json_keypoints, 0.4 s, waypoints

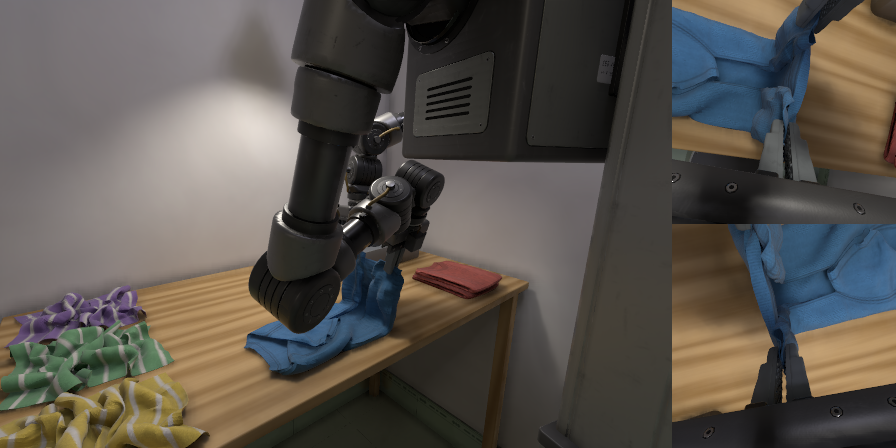R 464 74 144, -9 11 -99, -27 95 13, 6. L 344 44 148, 39 -1 -92, 27 -95 13, 4. Base. Camera -256 430 391, 90 -38 -21, -38 -92 2
{"right": {"points": [473.8, 60.6, 262.7, 467.1, 61.4, 142.2, 460.0, 86.2, 145.6]}, "left": {"points": [297.1, 45.8, 258.0, 347.4, 32.5, 149.2, 340.7, 55.9, 146.0]}, "base": [0.0, 0.0, 0.000]}

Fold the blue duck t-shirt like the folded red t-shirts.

{"right": {"points": [463.2, 103.1, 269.4, 455.1, 109.8, 149.1, 447.8, 135.1, 154.0]}, "left": {"points": [284.8, 96.1, 264.9, 335.5, 81.5, 156.2, 328.1, 106.8, 152.7]}, "base": [0.0, 0.0, -0.001]}
